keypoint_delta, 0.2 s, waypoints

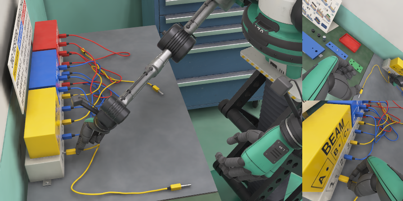R -248 892 894, -51 79 -33, -16 29 94, 0, tips 14 38 124, 16 56 125, 7 44 68, -9 40 60, -21 39 54. L 135 620 609, -48 57 67, 55 -40 73, 25, tips 15 -26 124, 21 -67 126, 4 -67 125, -12 -68 122, -27 -69 109. Base. Camera 939, -2 62 78, 100 3 0

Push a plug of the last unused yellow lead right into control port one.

R491500499499498500499498500t502511497i502489496m500500497r500500499l500501498 L499500500503499503498502496r500501500l500500500 B500500500
